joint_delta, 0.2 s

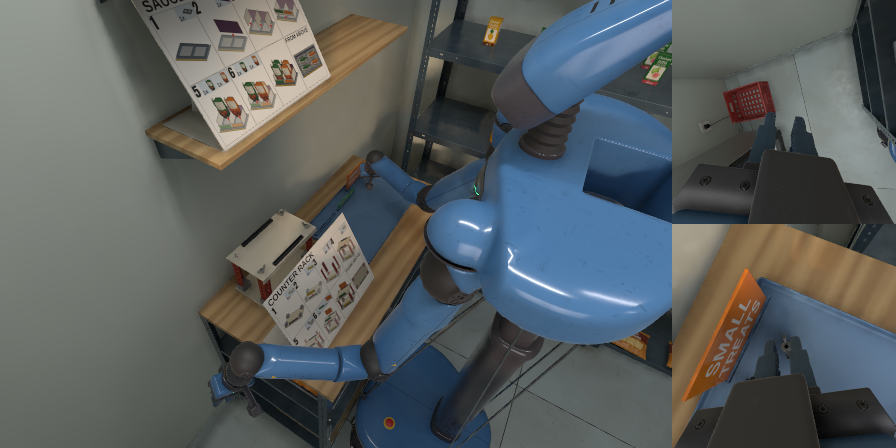R joints 26 27 63 -17 -62 33, 612 -538 880, 30 -43 -85, -82 -57 0, 17. L joints 40 11 103 0 -89 -69, 467 541 960, 33 27 -90, -41 -82 -40, 21. Torso joints 750. Base. Camera 53 691 1984, 35 -59 -73, -85 -53 2

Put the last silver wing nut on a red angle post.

R500501493498507501500 B500500500
